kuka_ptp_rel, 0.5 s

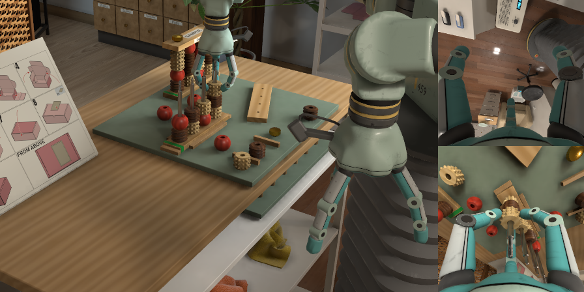R joints 91 81 -97 97 -122 102 87, 405 -527 123, -1 0 -100, 22 98 0, 37, tips 0 -27 146, 22 13 146, -23 14 146. L joints -22 126 28 115 -86 92 -81, 390 357 310, 0 0 -100, 0 -100 0, 142, tips 0 82 147, 71 -41 147, -71 -41 147. Torso joints 427. Base. Camera 731 1064 826, -19 -86 -48, -98 19 3

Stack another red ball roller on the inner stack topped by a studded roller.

R: PTP_REL {A1 8.96, A2 -2.81, A3 2.38, A4 -4.66, A5 -5.21, A6 15.72, A7 -9.80}
R: GRIP(58.8)
R: SET_thumb({thumb_x 0.0, thumb_y -10.2, thumb_z 0.2})
R: SET_index({index_x 10.0, index_y 5.8, index_z 0.4})
R: SET_middle({middle_x -9.8, middle_y 5.3, middle_z 0.3})
